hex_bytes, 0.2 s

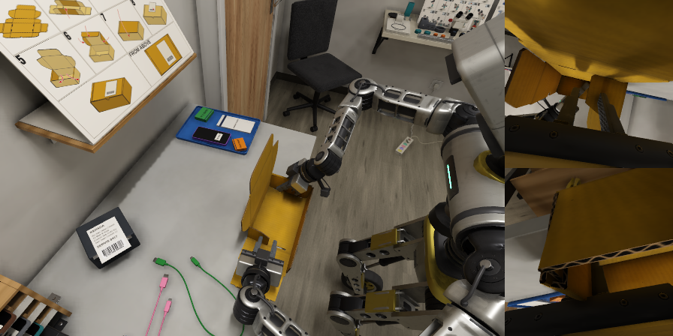R 134 747 570, -53 83 20, -35 0 -94, 9. L 75 726 349, 25 40 88, -96 0 28, 30. Base. Camera 770, 3 75 66, 100 -5 0

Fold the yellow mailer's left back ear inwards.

800800800800800800FFF79282690A7517A87AFB91800800800
